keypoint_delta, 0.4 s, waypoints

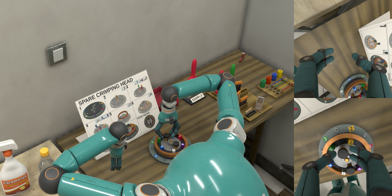R 113 1303 1362, 0 100 0, 93 0 37, 32, tips 0 -25 145, 12 24 146, -12 24 146. L -113 1274 1179, -11 95 28, -14 -29 95, 45, tips 0 31 145, 12 -31 146, -12 -31 146. Base. Camera 2172, 1 63 78, 100 -2 0

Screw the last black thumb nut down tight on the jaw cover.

R500500500507500502493500497t500504500i500496500m500497500 L500500500499499504501501496t500500500i500499500m500500500
